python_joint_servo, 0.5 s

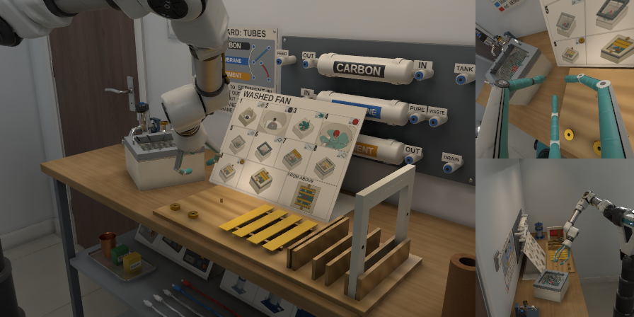R joints 40 103 -79 122 -127 5 1, 414 -370 111, 68 29 -67, -41 -61 -68, 48, tips 0 -31 199, 26 15 199, -26 15 200. Torso joints 479. Base. Camera -600 -951 513, 86 39 -32, 41 -91 -1
arm.servo_j([0.695, 1.789, -1.379, 2.128, -2.210, 0.090, 0.014])
arm.gripper.move(0.048)
arm.move_thumb(0.000, -0.031, 0.199)
arm.move_index(0.026, 0.015, 0.199)
arm.move_middle(-0.026, 0.015, 0.200)
torso.move(0.479)
base.move(0.000, 0.000, 0.000)

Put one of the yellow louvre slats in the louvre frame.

arm.servo_j([0.315, 1.807, -0.871, 1.978, -1.744, 0.722, -0.677])
arm.move_thumb(0.000, -0.030, 0.199)
